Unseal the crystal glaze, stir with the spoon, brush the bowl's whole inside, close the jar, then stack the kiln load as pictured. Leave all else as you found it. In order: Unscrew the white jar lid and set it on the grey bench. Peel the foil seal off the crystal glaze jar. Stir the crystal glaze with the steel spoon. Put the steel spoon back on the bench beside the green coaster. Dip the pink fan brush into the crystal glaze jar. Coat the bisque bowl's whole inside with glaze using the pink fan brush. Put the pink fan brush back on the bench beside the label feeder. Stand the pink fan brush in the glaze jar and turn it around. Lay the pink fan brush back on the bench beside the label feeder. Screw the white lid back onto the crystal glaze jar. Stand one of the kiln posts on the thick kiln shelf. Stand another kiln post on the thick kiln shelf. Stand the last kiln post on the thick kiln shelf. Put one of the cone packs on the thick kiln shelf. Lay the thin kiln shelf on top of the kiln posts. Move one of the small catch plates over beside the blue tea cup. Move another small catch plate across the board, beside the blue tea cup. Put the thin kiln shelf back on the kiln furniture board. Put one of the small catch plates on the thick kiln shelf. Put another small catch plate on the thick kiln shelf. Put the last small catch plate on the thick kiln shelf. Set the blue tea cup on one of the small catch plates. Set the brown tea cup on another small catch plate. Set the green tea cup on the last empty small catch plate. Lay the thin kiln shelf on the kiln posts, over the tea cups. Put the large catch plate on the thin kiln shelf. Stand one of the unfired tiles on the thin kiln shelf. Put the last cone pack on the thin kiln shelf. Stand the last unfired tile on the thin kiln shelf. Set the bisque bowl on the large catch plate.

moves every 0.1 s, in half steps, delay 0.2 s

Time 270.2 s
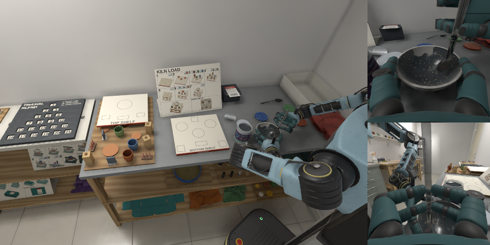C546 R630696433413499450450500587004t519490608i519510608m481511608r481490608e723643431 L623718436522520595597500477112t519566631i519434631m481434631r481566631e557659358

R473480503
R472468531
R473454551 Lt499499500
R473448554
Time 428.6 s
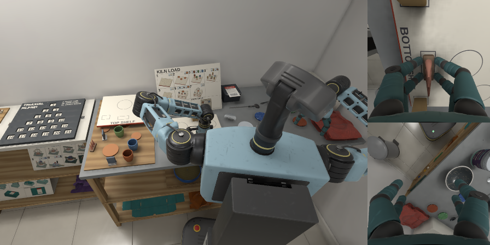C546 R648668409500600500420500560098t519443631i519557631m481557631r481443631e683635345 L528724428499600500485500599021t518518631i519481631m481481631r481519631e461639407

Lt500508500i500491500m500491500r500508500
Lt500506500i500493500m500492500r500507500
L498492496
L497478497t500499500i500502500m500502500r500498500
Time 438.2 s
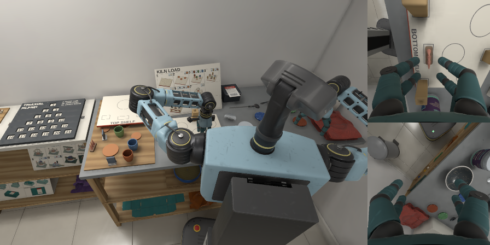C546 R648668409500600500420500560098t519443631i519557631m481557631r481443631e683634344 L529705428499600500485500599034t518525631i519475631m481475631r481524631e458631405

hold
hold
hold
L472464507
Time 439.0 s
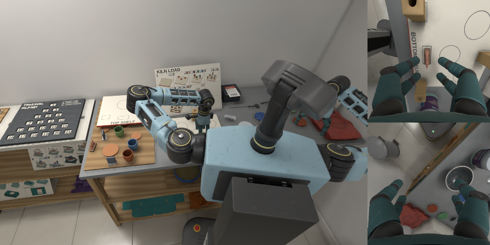C546 R648668409500600500420500560098t519443631i519557631m481557631r481443631e683634344 L521695431500600501485499599034t518525631i519475631m481475631r481525631e452627400

hold
L493490502
hold
hold
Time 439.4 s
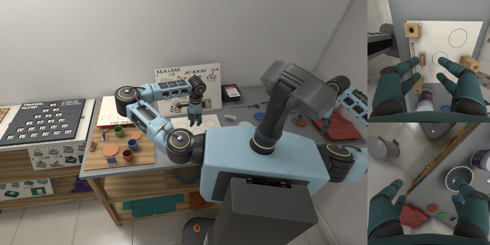C546 R648668409500600500420500560098t519443631i519557631m481557631r481443631e683634344 L515687433500600500485500599034t518525631i519475631m481475631r481525631e448626396

hold
hold
hold
L499500499
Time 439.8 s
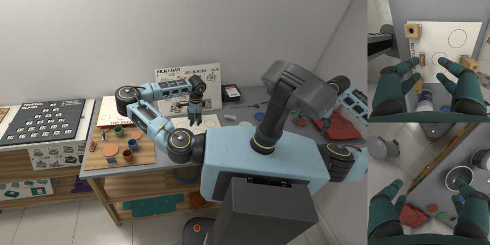C546 R648668409500600500420500560098t519443631i519557631m481557631r481443631e683634344 L515686433499600500485500599034t518525631i519475631m481475631r481525631e448625396

hold
L497500497
hold
hold
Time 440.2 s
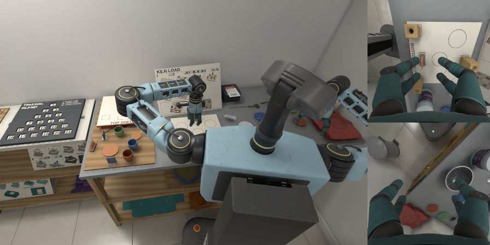C546 R648668409500600500420500560098t519443631i519557631m481557631r481443631e683634344 L515687433499600500485500599034t518525631i519475631m481475631r481525631e448626396

hold
B499502501
B497510503
B494523506
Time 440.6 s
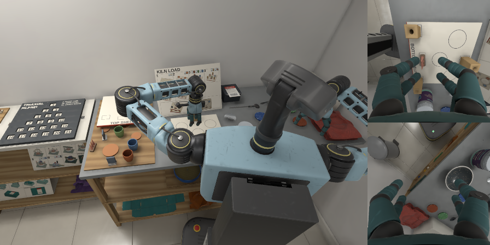C546 R648669409500600500420500560098t519443631i519557631m481557631r481443631e683634344 L515687433499600500485500599034t518525631i519475631m481475631r481525631e448626396

B491535510
B488545514
B485552516
B483558517
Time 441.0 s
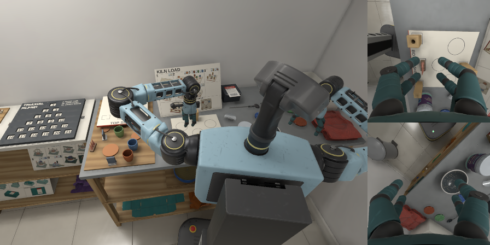C546 R635669410500600500419499558098t519443631i519557631m481557631r481443631e668634346 L501686431499600500482500598034t518525631i519475631m481475631r481525631e431626390

B483560517
B483559517
B484555517
B486549515
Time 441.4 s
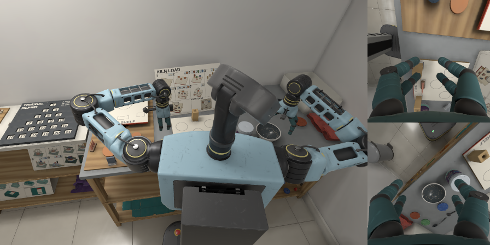C546 R604668409500600500416500554098t519443631i519557631m481557631r481443631e641634347 L469687423499600500477500597034t518525631i519475631m481475631r481525631e402626380

B489541512
B492530509
B495518505
B498508502
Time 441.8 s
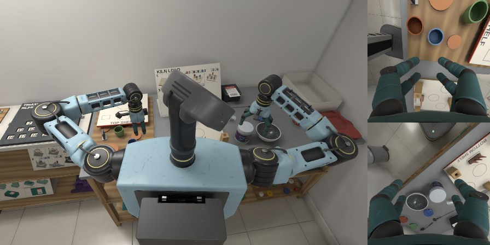C546 R577668408500600500414500550098t519443631i519557631m481557631r481443631e621634348 L442687416500600500473500596034t518525631i519475631m481475631r481525631e381626371

B500509502
B501518505
B502531509
B502542512
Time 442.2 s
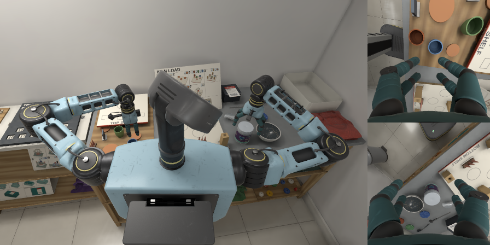C546 R575669408499600500413499550098t519443631i519557631m481557631r481443631e615634349 L440686415499600500472500596034t518525631i519475631m481475631r481525631e375626370

B503550514
B503556516
B503559517
B502560516
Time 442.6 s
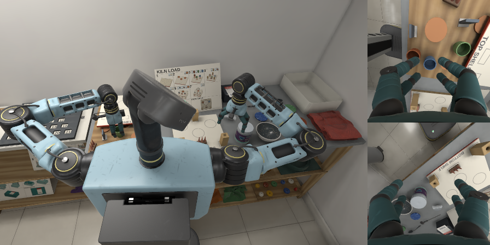C546 R550668412500600500411500546098t519443631i519557631m481557631r481443631e592634355 L414687414500600500469500595034t518525631i519475631m481475631r481525631e352626365

B502558516
B502554515
B503547514
B502539511
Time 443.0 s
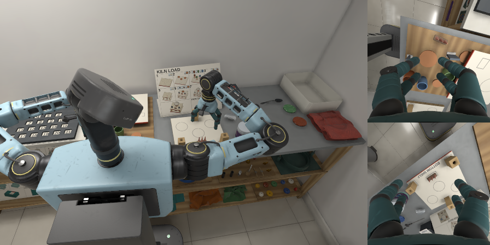C546 R520668416500600500409500542098t519443631i519557631m481557631r481443631e565634360 L384687411499600500464500593034t518525631i519475631m481475631r481525631e324626359

B501528508
B501516504
hold
hold
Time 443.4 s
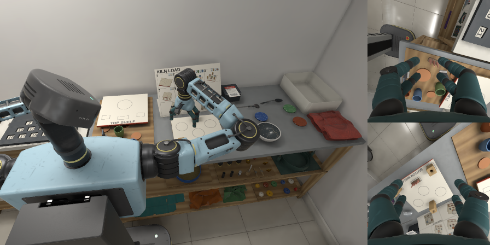C546 R500668417500600500408500539098t519443631i519557631m481557631r481443631e551634363 L365687408500600500461500592034t518525631i519475631m481475631r481525631e310625356

hold
hold
hold
hold
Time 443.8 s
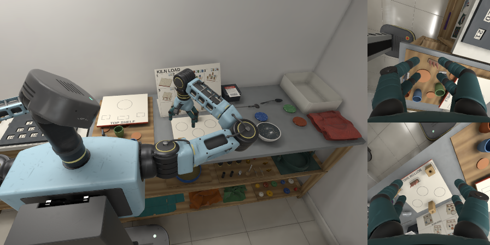C546 R502669418500600500408500539098t519443631i519557631m481557631r481443631e551634363 L366686408499600500461500592034t518525631i519475631m481475631r481525631e310626356

R500504497e499506501 L499506499e501506501
R501518499e499520501 L501516499e501518501
R501534499e499536501 L501532499e501536501
R500548497e499552504 L500548497e501550501
